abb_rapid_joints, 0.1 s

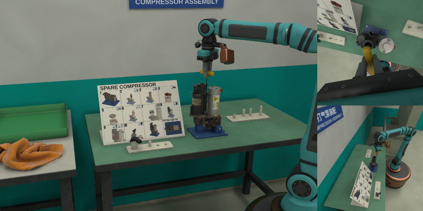R joints -30 -8 97 0 91 -168, 505 253 1068, 0 0 -100, 30 -95 0, 17. Camera -814 1163 1444, 85 -42 -32, -44 -90 0
MoveAbsJ [-29.6,-7.9,96.5,0.1,91.4,-167.9], vmax, fine, tool0;
g_MoveTo 17.3;

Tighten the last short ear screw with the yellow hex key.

MoveAbsJ [-29.7,-7.8,96.5,0.1,91.3,-167.7], vmax, fine, tool0;
g_MoveTo 0.0;
